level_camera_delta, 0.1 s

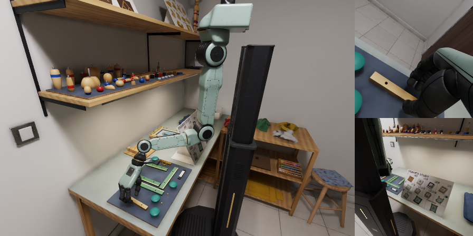R -210 694 626, 0 100 0, -51 0 -86, 30, tips 20 31 148, 31 80 150, 8 81 149, -13 48 79. Base. Camera 741, 1 38 93, 100 -3 0

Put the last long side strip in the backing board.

R501515499501499500493t500503500i500495500m500496500r500500500 B500500500
